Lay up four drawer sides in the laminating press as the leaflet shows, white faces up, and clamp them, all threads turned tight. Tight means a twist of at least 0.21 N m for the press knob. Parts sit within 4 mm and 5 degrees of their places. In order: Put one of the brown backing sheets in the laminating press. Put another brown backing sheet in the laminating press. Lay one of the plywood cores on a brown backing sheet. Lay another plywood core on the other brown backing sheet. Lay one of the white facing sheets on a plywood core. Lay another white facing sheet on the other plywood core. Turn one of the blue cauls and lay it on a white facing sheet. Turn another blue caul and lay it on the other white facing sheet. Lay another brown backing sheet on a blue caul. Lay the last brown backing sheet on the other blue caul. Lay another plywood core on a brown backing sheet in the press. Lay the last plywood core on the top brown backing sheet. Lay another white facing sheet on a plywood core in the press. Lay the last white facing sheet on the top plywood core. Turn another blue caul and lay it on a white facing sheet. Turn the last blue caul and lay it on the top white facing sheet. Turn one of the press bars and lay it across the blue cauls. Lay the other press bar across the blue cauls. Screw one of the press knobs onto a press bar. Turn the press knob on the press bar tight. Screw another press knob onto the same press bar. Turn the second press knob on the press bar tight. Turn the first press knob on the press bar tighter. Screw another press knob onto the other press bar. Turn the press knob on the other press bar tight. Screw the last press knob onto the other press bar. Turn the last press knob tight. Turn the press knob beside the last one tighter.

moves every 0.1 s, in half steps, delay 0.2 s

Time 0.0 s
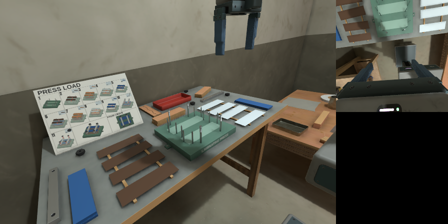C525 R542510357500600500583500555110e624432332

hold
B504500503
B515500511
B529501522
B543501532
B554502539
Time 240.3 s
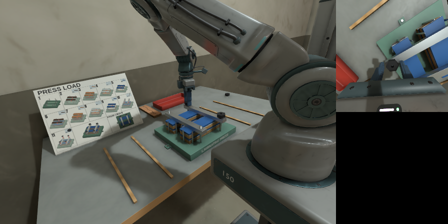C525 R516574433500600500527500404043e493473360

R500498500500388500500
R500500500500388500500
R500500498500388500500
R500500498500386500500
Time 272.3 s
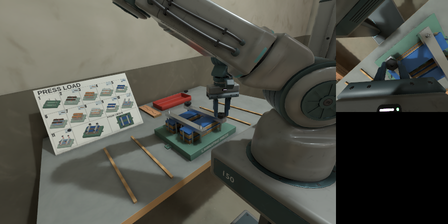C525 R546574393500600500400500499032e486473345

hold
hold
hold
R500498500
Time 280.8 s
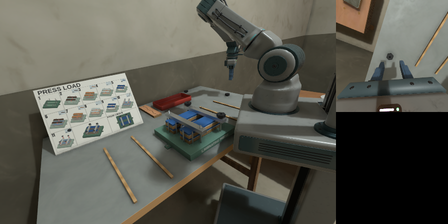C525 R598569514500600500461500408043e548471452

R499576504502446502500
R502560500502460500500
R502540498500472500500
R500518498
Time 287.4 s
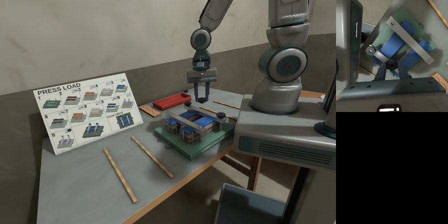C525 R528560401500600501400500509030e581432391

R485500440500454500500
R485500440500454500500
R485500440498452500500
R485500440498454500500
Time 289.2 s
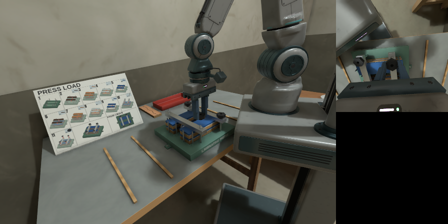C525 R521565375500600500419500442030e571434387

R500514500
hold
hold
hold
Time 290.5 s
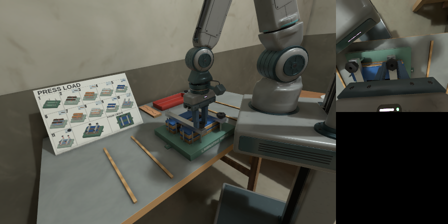C525 R521573374500600500419500442030e561437385

R500506502500544500500
R500506502500590500500
R500506502500614500500
R500506502502616500500
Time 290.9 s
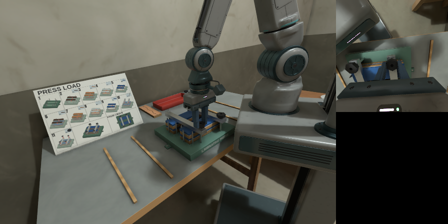C525 R521573374500600500413500450030e561437385

R500506502502616500500
R500504502502616500500
R498504502502616500500
R498504502502616500500e500504469
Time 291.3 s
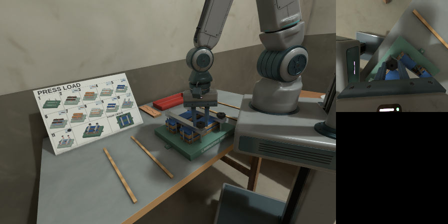C525 R521573374500600500404500528030e562437381

R498504502502616500500
R498504502502616500500
R498504502502616500500
R497504505502616500500
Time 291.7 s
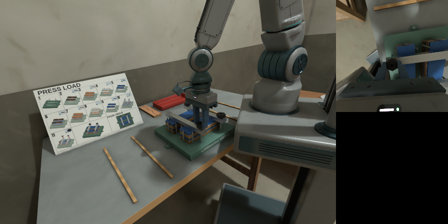C525 R522573374500600499455500589030e563437376

R497504505502618500500
R497504505502618498500
R497504505502616498500
R497504505502616500500e500510461
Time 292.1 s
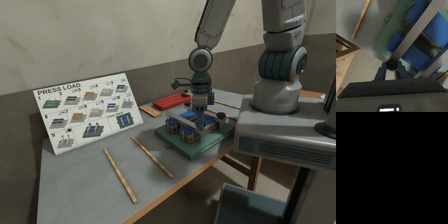C525 R522573374499600499534501594030e564437372

R497504507502616500500
R499504506502616500500
R499504506502618500500
R499504506502618498500
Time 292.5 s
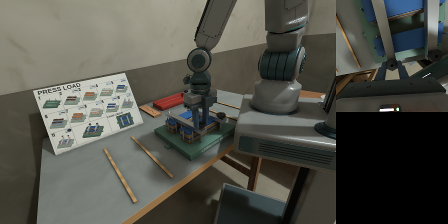C525 R522573374499600499592501540030e565438366

R499504506502616498500
R499504506502616498500e501520445
R499504506502616498500
R499502506502610500500
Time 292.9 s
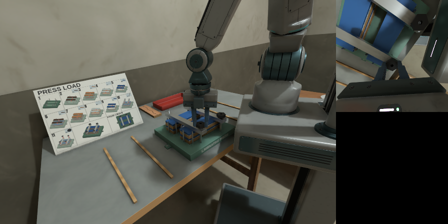C525 R521573374499600499592500460030e566440359

R499502506502572500500
hold
hold
hold
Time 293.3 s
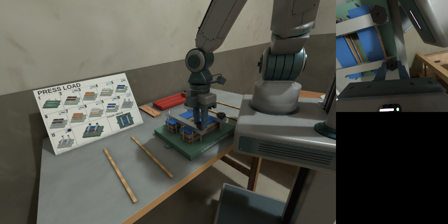C525 R521573374499600500544500410030e567443350

R500500502500500500500
hold
hold
hold
R500500500
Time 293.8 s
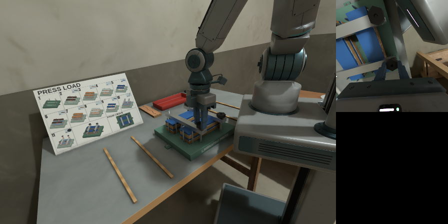C525 R521573374499600500542500409030e567444349

hold
hold
hold
R500500500500500500513
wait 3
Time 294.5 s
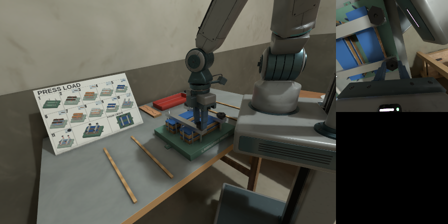C525 R521573374499600500542500409043e567444349

R500500502500490500500
R501502504500450498500
R501502506500410498500
R499502504500388500500
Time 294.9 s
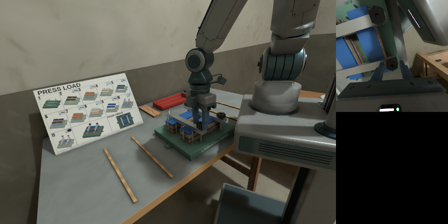C525 R521573374499600500548500412043e567443350

R500500502500382500500
R502500500500382500500
R500500500500382500500
R500500500500384500500
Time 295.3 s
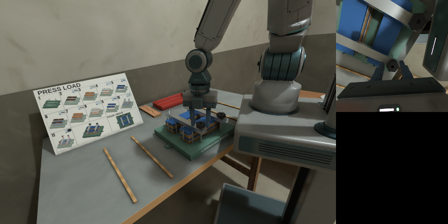C525 R521574375500600500596500472043e565440359

R500500500500384498500
R500500500500384498500
R500500500498382500500e497496525
R500498500498382500500
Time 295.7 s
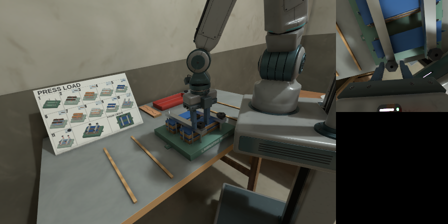C525 R521574375500600500585500553043e564438367

R502500500500384500500
R500500500500384500500
R500500500500384498500
R500500500500382500500
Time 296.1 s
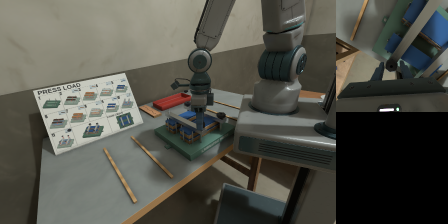C525 R521574375500600500518500598043e563438372

R500500500500382500500
R500500500500384500500
R500500500500384498500
R500500500498384498500
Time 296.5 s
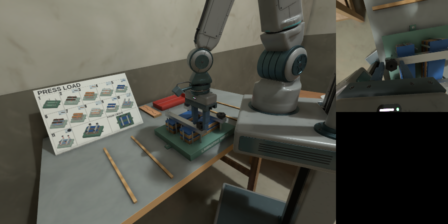C525 R521574375500600500438500579043e562437377

R500500502498394500500
R500500502500434500500
R502500500500474500500
hold
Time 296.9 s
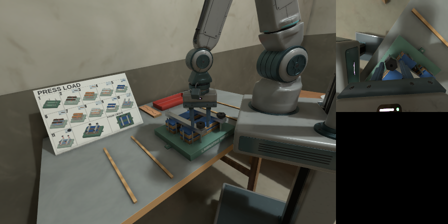C525 R521574375500600500401500514043e561437382

hold
R500498500500502500473
hold
R500500500
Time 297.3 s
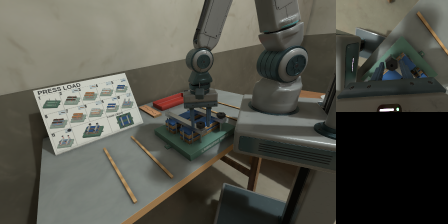C525 R521574375500600500400500509043e561437383

hold
R500500500500510500500
R500500500500550500500e503500483
R500500500500592500500
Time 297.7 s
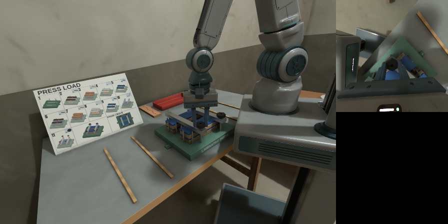C525 R521574375500600500400500510030e561437383

R498500500502612500500
R498500500502616500500
R498500500502616500500
R497500503502616500500
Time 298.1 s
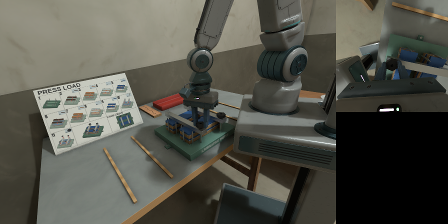C525 R522574375500600500425500567030e562437379

R497500503502616500500
R497500503502616500500
R497500503502616500500
R497500505502616500500e503504465
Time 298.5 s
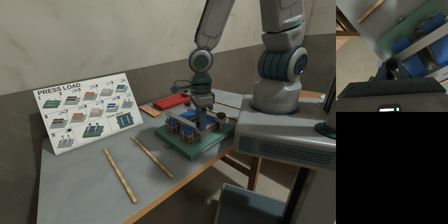C525 R522574374500600499498501600030e563437375

R497500505502616500500
R495500507502616500500
R497500507502618498500
R497500507502618498500
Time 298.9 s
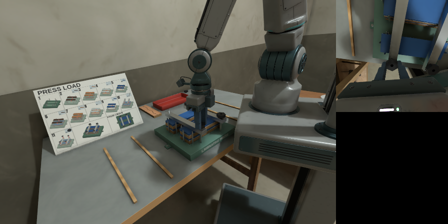C525 R522574374499600499572501569030e564438369

R498500509502616498500
R498498509502616498500
R498498509502616498500
R500498508502616498500e507518447
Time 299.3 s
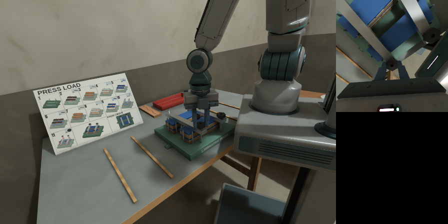C525 R521574374499600499600501494030e564439363

R500498508502616498500
R500498508502616498500
R502498508502616498500
R502498508502606498500
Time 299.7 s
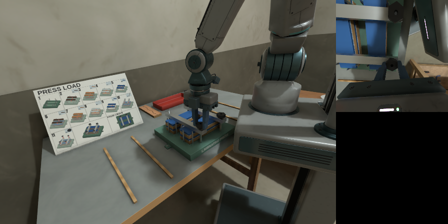C525 R521574374499600499563500422030e566442354

R501498506502566498500
R501498506502526498500
hold
hold
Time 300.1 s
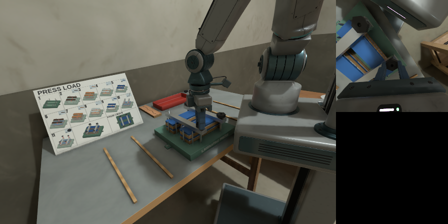C525 R521574374499600500508500400030e567446345

R500500502500500500500
hold
hold
hold
R500500500
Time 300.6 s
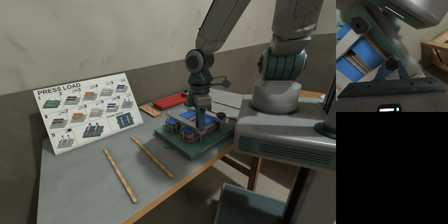C525 R521574374499600499507499400030e567446345

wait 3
R500500500500500500513
hold
hold
R501500504502466498500
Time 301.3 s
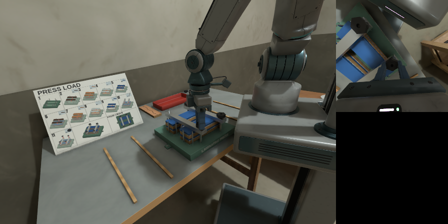C525 R521574374499600499507500400043e567446345

R503498505502420498500
R501498504500390500500
R500498502498384500500
R500500502500384500500
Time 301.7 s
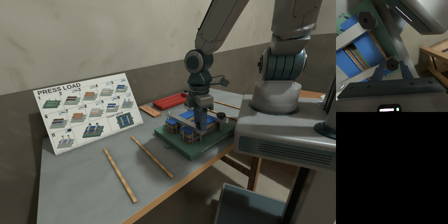C525 R521574374500600500533500405043e566445348

R500500500500382500500
R500500500500382498500
R500498500500384498500
R500500500500384500500
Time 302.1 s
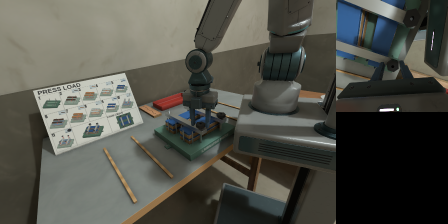C525 R521574375500600500592500461043e565440359

R502500500498382500500e496492531
R502500500498382498500
R500500500500384498500
R498500500500384500500
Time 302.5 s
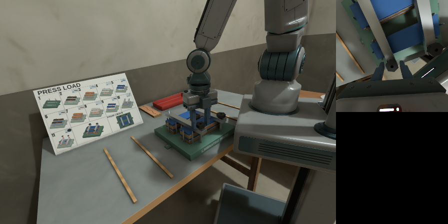C525 R521574375500600500591500542043e564439366

R500500500500384500500
R502498500498382500500
R500498500498382500500
R500500502500384500500
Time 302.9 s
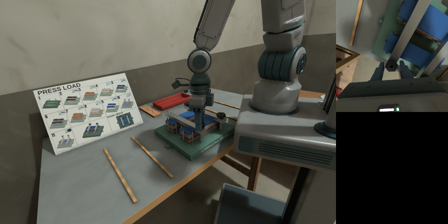C525 R521574375500600500530500596043e563438372

R500502500500384500500
R500500500500384498500
R500500500500384500500e497500515
R500500500500416500500
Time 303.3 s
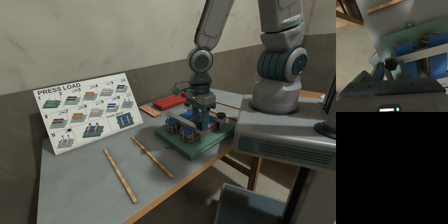C525 R521574375500600500449500586043e562437378

R502500500500462500500
hold
R500500500500500500500
R500500500500500500473
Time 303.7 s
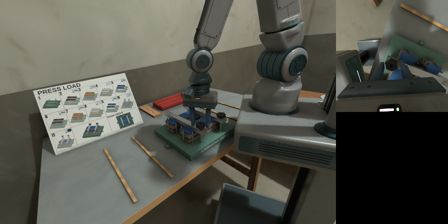C525 R521574375500600500410500543043e561437380

hold
hold
hold
R498498502500502500500
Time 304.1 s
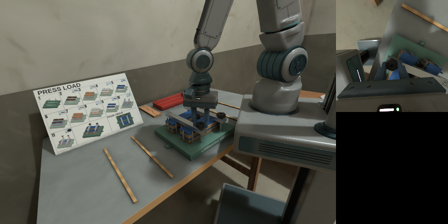C525 R522574374500600500410500543030e561437380

R498498502500532500500
R498500502500574500500
R498498502500600500500
R498498502500608500500
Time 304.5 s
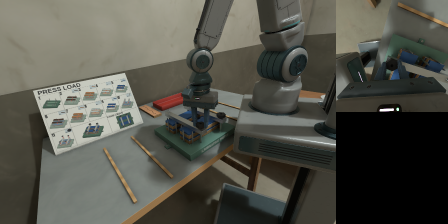C525 R522574374500600500417500555030e562437380

R498498502502610500500
R497498503502612500500
R497498505502612500500e506502470
R497498505502610500500
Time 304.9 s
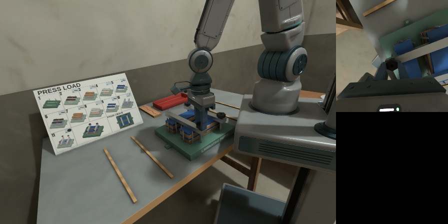C525 R522574374500600500477500597030e562437376

R497498505502610500500
R497498505502610500500
R497498507502610500500
R497498507502610500500
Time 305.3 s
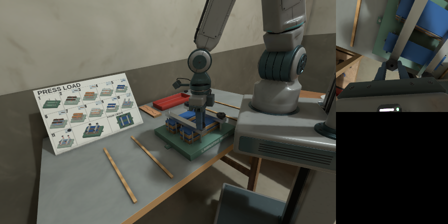C525 R522574374500600499552501585030e563438371

R497498507502612500500
R497498507502612500500
R497498507504612499500e505510456
R498498509502610498500
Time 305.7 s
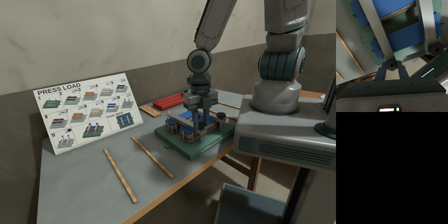C525 R522574374499600499597501525030e564438367

R500498508502610498500
R500498508502610498500e508516449
R499498506502610498500e508520443
R499498506502610498500
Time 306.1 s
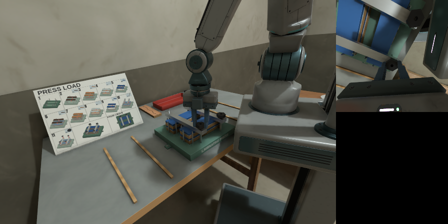C525 R521574374499600499587500450030e565440359

R499498506502612498500
R501498506502610498500
R501496506502580498500
R501496506502538498500
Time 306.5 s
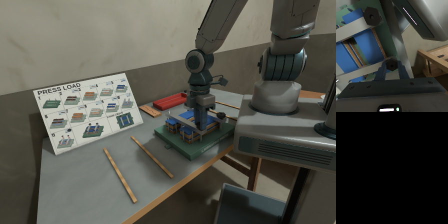C525 R521574374499600499526500404030e566444349

hold
hold
R500500502500500500500
hold
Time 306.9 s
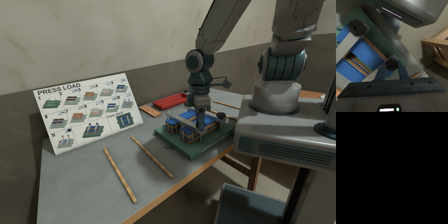C525 R521574374499600499501499400030e567446344

hold
hold
R500500500
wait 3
R500500500500500500513
hold
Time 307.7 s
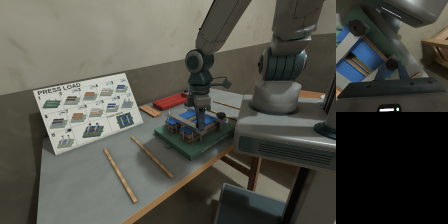C525 R521574374499600499501499400030e567446344

hold
hold
R500500502500498500500
R501498504502464500500
R501496504502418498500
